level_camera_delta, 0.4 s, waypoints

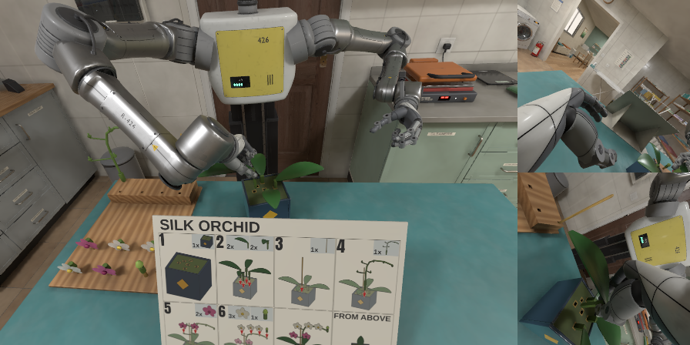R -37 423 525, 52 84 13, -21 -2 98, 0, tips 17 40 134, 18 63 135, 7 49 68, -11 46 60. L 340 392 633, -87 26 -42, -43 0 90, 61, tips 12 -12 134, 25 -90 135, 6 -89 135, -11 -44 71. Base. Camera 593, -3 63 78, 100 5 0

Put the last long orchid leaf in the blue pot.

R500505498504502507500t507521492i502480492m500500500r500500500 L500500500500500500501t500500500i500500500m500500500r500500500 B500500500
